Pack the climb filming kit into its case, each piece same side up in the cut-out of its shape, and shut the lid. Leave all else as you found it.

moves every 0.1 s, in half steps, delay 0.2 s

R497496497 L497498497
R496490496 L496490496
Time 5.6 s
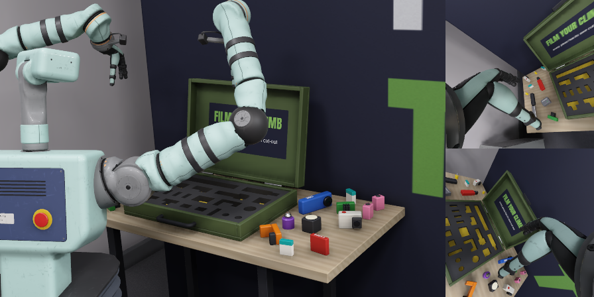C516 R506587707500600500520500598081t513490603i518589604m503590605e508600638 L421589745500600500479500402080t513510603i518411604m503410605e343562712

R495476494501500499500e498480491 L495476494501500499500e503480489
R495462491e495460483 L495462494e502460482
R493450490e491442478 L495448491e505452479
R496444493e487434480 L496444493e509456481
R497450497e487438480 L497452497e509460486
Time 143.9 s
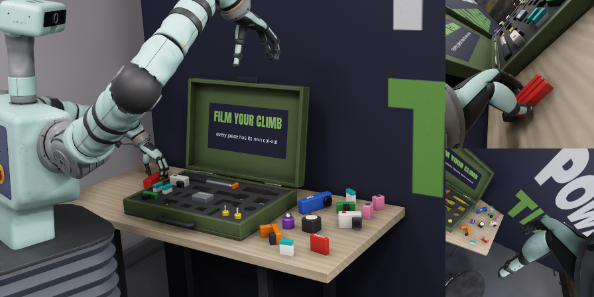C516 R514561625500600500580500560081t513490603i518589604m503590605e457560567 L433685811500600501412500548029t513482605i518441605m503441606e357618785

Lt501480494i499512497m501507498
Lt501480494i499513497m500508498
hold
L499494499
L499484499
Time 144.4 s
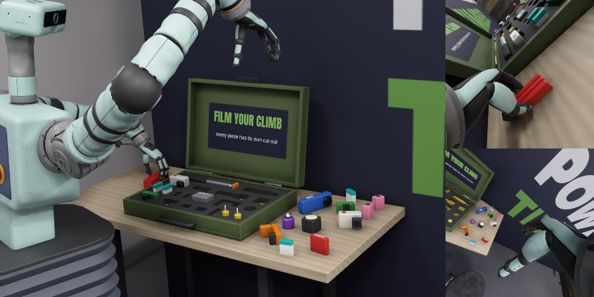C516 R514561626500600500580500560081t513490603i518589604m503590605e457560567 L433685812500600501412500548027t513480604i517441605m503441605e357618785

L497472497
L497466484500506500500
L494466470500516500500
L492474456499526499500
L488482446499532499500
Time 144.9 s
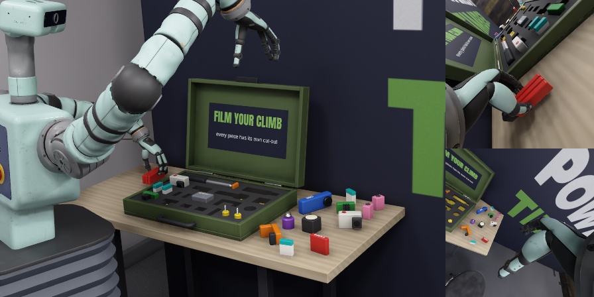C516 R514561626500600500580500560081t513490603i518589604m503590605e457560567 L433679808500600501415500553027t513480604i517441605m503441605e355614786

L486490445500534500500
L482496454500536500500
L479498459499536501500e503496500
L478498466499536501500
L474498475500536500500
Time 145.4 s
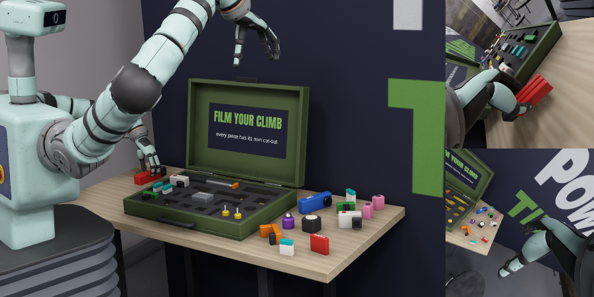C516 R514561626500600500580500560081t513490603i518589604m503590605e457560567 L429677796501600501434500575027t513480604i517441605m503441605e352613787

L471498480500536500500
L468498489500536500500
L468500497500534500500
L464500505499534501500
L461498511499536501500
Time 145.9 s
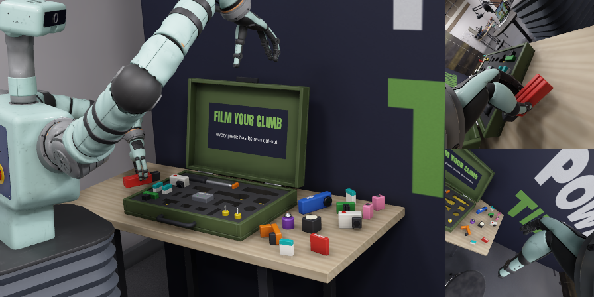C516 R514561626500600500580500560081t513490603i518589604m503590605e457560567 L422677791501600501463499593027t513480604i517441605m503441605e351613787

L458498516500536500500
L455502525500534500500
L455508530500532500500
L459514532500530500500
L469518525501522501500
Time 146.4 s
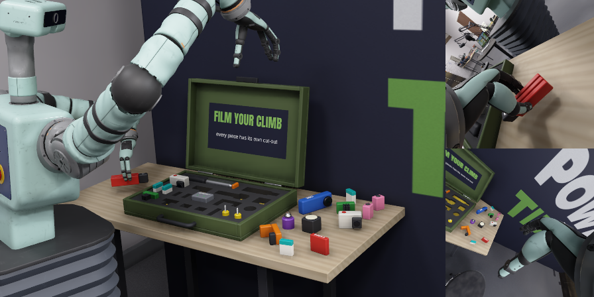C516 R514561626500600500580500560081t513490603i518589604m503590605e457560567 L411678796502600500496500600027t513480604i517441605m503441605e351613787

L479520516501514501500
L488520508
L496516501
L499506499
hold
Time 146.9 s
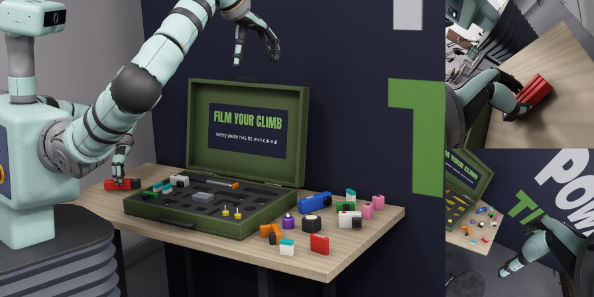C516 R514561626500600500580500560081t513490603i518589604m503590605e457560567 L405685801501600500511500599027t513480604i517441605m503441605e354617786

hold
L499498499t501490498i500507499m500504499
Lt500501500i500501500m500501500
Li500499500m500499500
Lt500501500i500498500m500498500
Lt500501500i500497500m500497500
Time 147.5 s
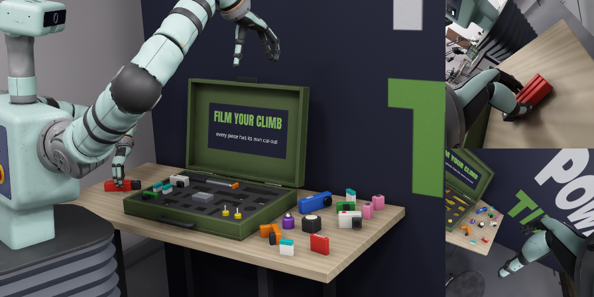C516 R514561626500600500580500561081t513490603i518589604m503590605e457560567 L405685801501600500511500599029t513482604i517441605m503441605e354617786

Lt500502500i500497500m500497500
Lt500507500i500493500m500493500
hold
hold
Lt500502500
hold
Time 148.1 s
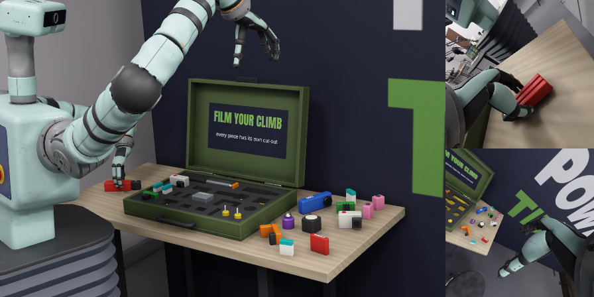C516 R514561626500600500580500560081t513490603i518589604m503590605e457560567 L405685801501600500511500599043t513489604i518433605m503433605e354617786

hold
L499484499
L499460499e495472507
L497448500500496500500
L497454500500486500500
L499466499500476500500
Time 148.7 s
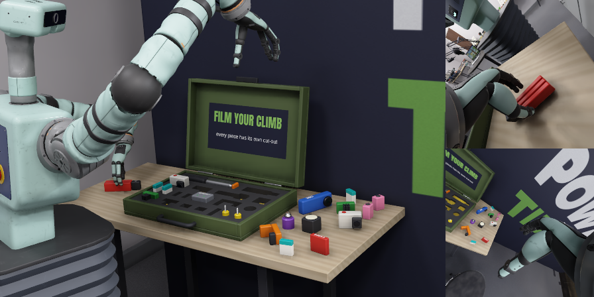C516 R514561626500600500580500560081t513490603i518589604m503590605e457560567 L405680801501600500511500599045t512490604i518432605m503432605e352612787

L499480499500468500500
L497490500499464499500
L499494499499464499500
L499496499500462500500
L499498499500462500500
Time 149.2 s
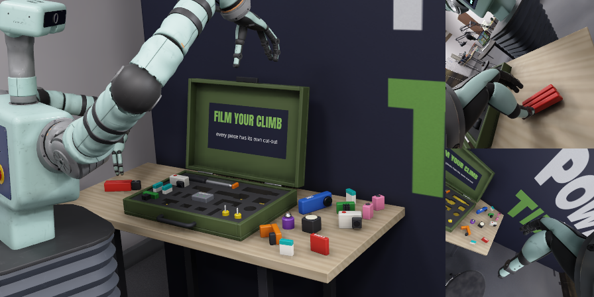C516 R514561626500600500580500561081t513490603i518589604m503590605e457560567 L405674801501600501484500599045t513490604i518432605m503432605e344609788

L499498499499464499500
L497498500499464499500
L497498500500464500500
L499498499501462499500
L499498499501462499500
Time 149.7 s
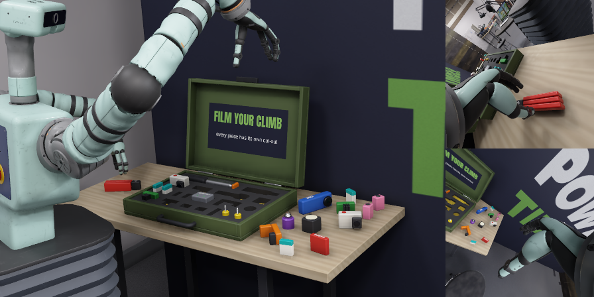C516 R514561626500600500580500561081t513490603i518589604m503590605e457560567 L405674801501600500450500586045t513490604i518432605m503432605e336607787

L499496499500464500500e479482498
L499498499499464499500
L499498499499462499500
L499498499500464500500
L499498499500464500500
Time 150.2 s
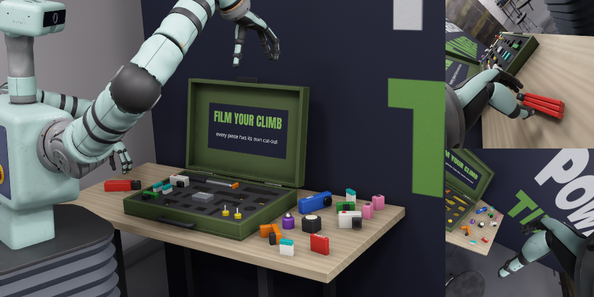C516 R514561626500600500580500560081t513490603i518589604m503590605e457560567 L405674801501600501422500563045t513490604i518432605m503432605e328603786

L499496499500462500500
L499496499501464499500
L499498499501472499500
hold
hold
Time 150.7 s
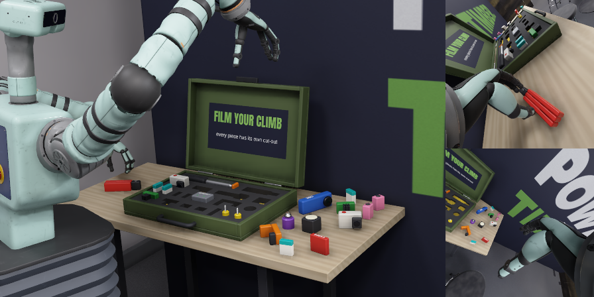C516 R514561626500600500580500560081t513490603i518589604m503590605e457560567 L405674801500600501405500532045t513490604i518432605m503432605e323599784

hold
L499498499499484499500
L499498499499468499500
L497496497500464500500
L497496497500462500500
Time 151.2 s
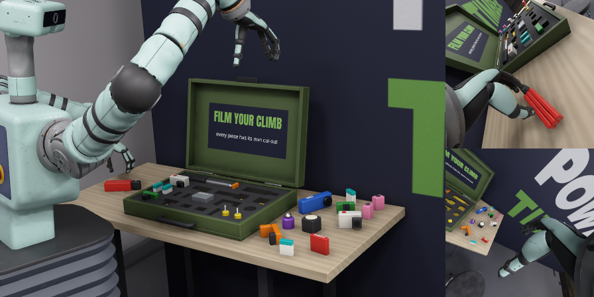C516 R514561626500600500580500560081t513490603i518589604m503590605e457560567 L405674801501600501402500521045t513490604i518432605m503432605e322597784

L499496499500462500500
L499498499500464500500
L499498499500464500500
L499498499500462500500
L500498500500462500500
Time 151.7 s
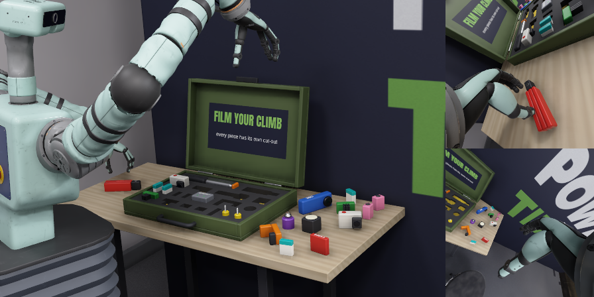C516 R514561626500600500580500560081t513490603i518589604m503590605e457560567 L405674801500600501401500485045t513490604i518432605m503432605e321593783

L500498500500462500500
L499496499500462500500
L499496499501462499500
L500498500501462499500
L500498500500462500500
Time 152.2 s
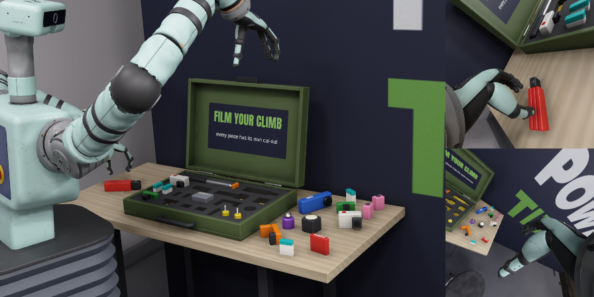C516 R514561626500600500580500560081t513490603i518589604m503590605e457560567 L405674801500600501411500455045t513490604i518432605m503432605e320594783

L499498499500462500500e517504506
L499496499500462500500
L499498499499462499500
L500498500500462500500
L500498497500464500500
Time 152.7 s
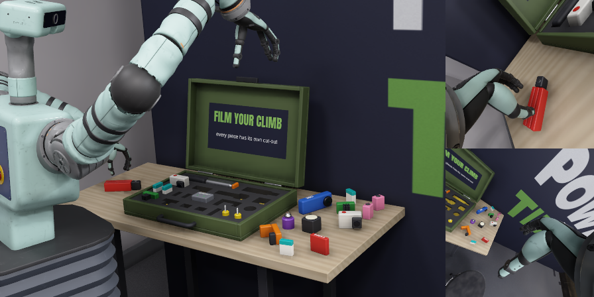C516 R514561626500600500580500561081t513490603i518589604m503590605e457560567 L405674801500600501436500423045t513490604i518432605m503432605e324597784

L500498497500464500500
L499498499500462500500
L499500499500462500500
L499506499501466499500
L500514500501468499500
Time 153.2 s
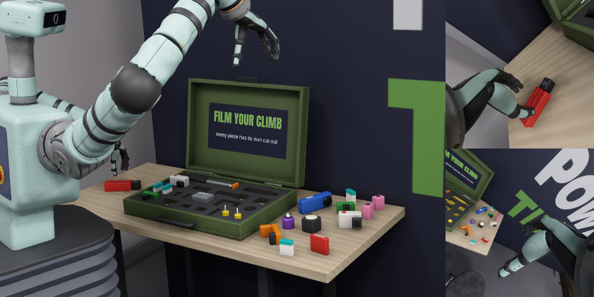C516 R514561626500600500580500560081t513490603i518589604m503590605e457560567 L405675801500600500468500405045t513490604i518432605m503432605e330601786

L500520500500476500500
L499520499500488500500
L499510499500494500500
hold
hold
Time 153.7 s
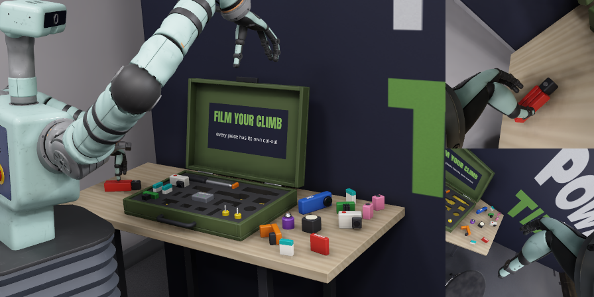C516 R514561626500600500580500560081t513490603i518589604m503590605e457560567 L406679801500600500489500401045t513490604i518432605m503432605e335606787

hold
hold
L497498500
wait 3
L497510500
L499522501500498500500t500497500i500503500m500503500
L499522501t500494500i500505500m500505500
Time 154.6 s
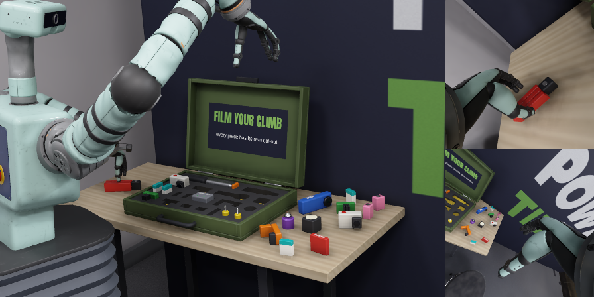C516 R514561625500600500580500560081t513490603i518589604m503590605e457560567 L406681801500600500490500401045t513490604i518432605m503432605e335606787

L499516501i500505500m500505500
L499508499t500495500i500505500m500505500
Lt500496500i500506500m500505500
Lt500496500i500505500m500505500
Lt500496500i500506500m500505500
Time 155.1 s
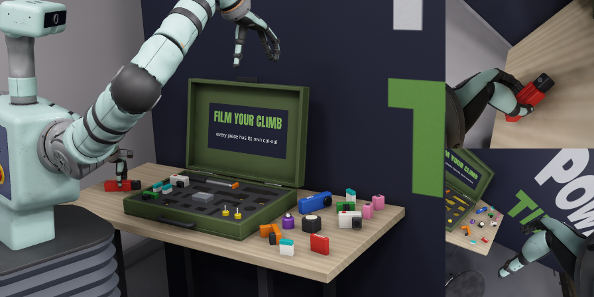C516 R514561626500600500580500560081t513490603i518589604m503590605e457560567 L406685801500600500490500400032t513483605i517439605m503439605e336609787

Lt500499500i500501500m500501500
Lt501492499i500505499m500502499
Lt501483496i500510497m500504498
Lt502478494i500513496m500507498
hold
Lt502479494i499514496m501508498
L497492500
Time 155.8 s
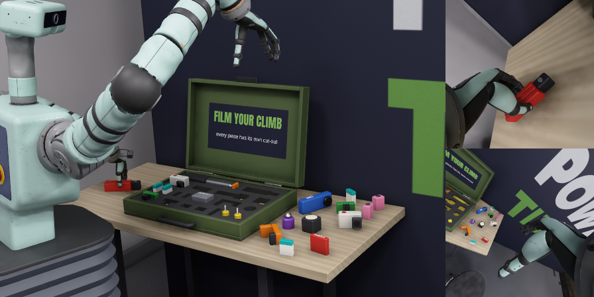C516 R514561626500600500580500560081t513490603i518589604m503590605e457560567 L406685801500600500490500400027t513481605i518442605m503441605e336609787

L497470500
L499442499
L499418499
L499408499
L499424499
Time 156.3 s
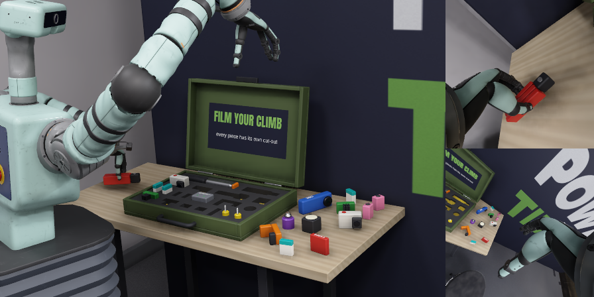C516 R514561626500600500580500560081t513490603i518589604m503590605e457560567 L405674801500600500490500400026t513481605i517442605m504442606e333603787

L499452499
L500476500
hold
hold
hold
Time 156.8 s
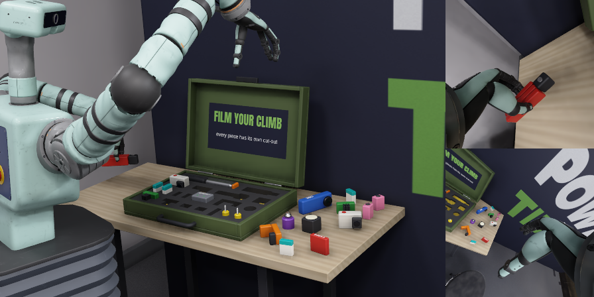C516 R514561626500600500580500560081t513490603i518589604m503590605e457560567 L406663801500600500490500400026t513481605i517442605m504442606e332597787

hold
hold
L497496500
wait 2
B500499499
B499492491
B498478476
B497464461
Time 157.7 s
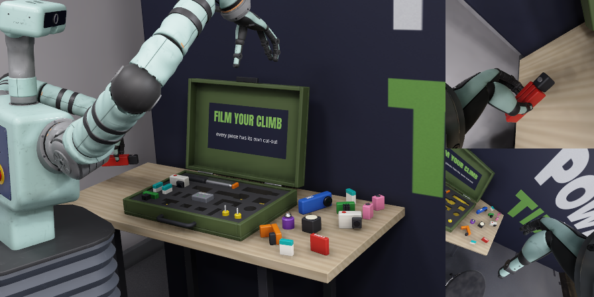C516 R514561625500600499580500560081t513490603i518589604m503590605e456560565 L406663801500600500490500401026t513481605i517442605m504442606e334597786

B495453449
B494447442
B494445440
L493498501 B494449444
B495458454
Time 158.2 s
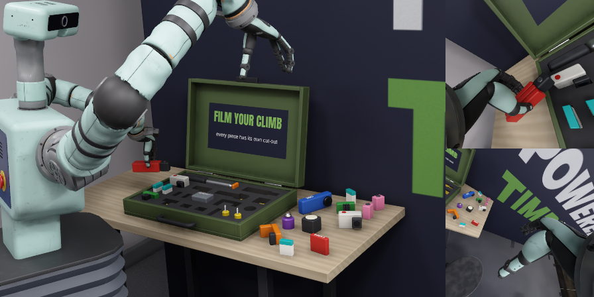C516 R519562578500600500589500545081t513490603i518589604m503590605e449561527 L443662771500600500472500404026t513481605i517442605m504442606e372597768

B497471468
B498486484
hold
hold
hold
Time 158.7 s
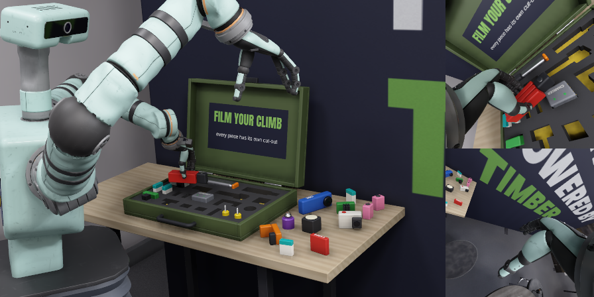C516 R515561545500600500594500533081t513490603i518589604m503590605e442560509 L465662746500600501460501408026t513481605i517442605m504442606e389597756

hold
hold
hold
hold
hold
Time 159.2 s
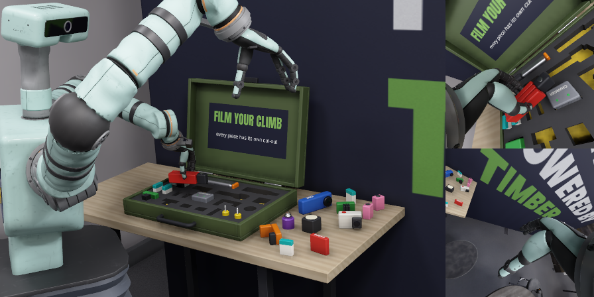C516 R515561547500600500594500533081t513490603i518589604m503590605e442560509 L465663747500600500461500408026t513481605i517442605m504442606e390597756

hold
L510488502501502499500
L526480498503504497500
L545480497504506496500
L565486498506508495500
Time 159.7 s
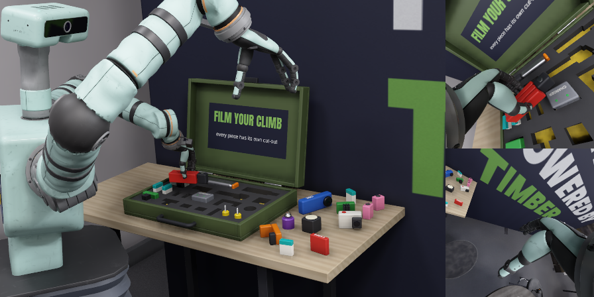C516 R514561547500600499594500533081t513490603i518589604m503590605e442560509 L466662748501600501460501409026t513481605i517442605m504442606e391597756

L582496498506510495500
L592502497507512493500
L595506498509512492500
L595506498510512491500
L591510499509512489500
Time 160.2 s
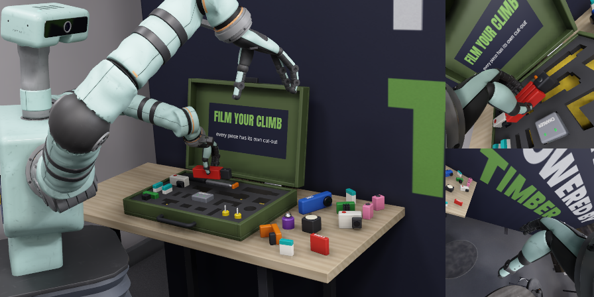C516 R515561547500600499594500533081t513490603i518589604m503590605e442560509 L488661747505600506452508413026t513481605i517442605m504442606e408605752

L585514498508512490500
L574514498506510492500e554520467
L558516499505508493500e544516471
L541520501503506494500e532518476
L527522500503504494500
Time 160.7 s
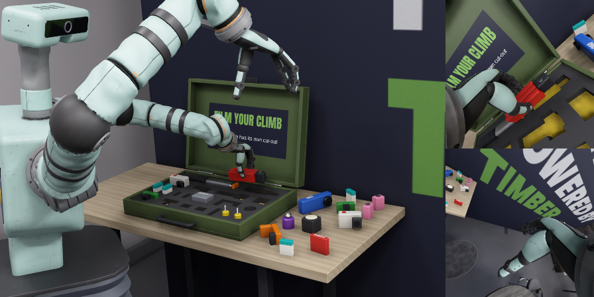C516 R515561547500600500594500533081t513490603i518589604m503590605e442561509 L512665747512599512444517419026t513481605i517442605m504442606e423612743

L513518499
L500514500
L496508501
hold
hold
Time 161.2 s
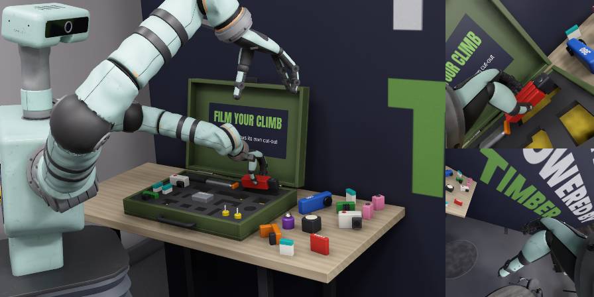C516 R515561547500600500594500533081t513490603i518589604m503590605e442561509 L517671747515598513443519420026t513481605i517442605m504442606e426615740

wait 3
L497496500
hold
hold
L499500499501500501500
L499504499503500503500i500514496m500508497
L499504499
L497506500
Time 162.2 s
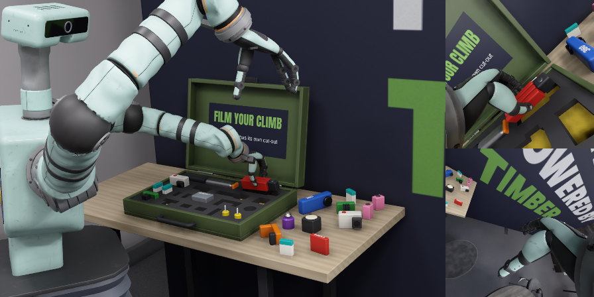C516 R515561547500600500594500533081t513490603i518589604m503590605e442561509 L517672747514598514443520421026t513481605i518442605m504442606e426616740

L496504501
L496500501501500501500
L497498500504500504500
L499500499505500506500
L497500494504500504500
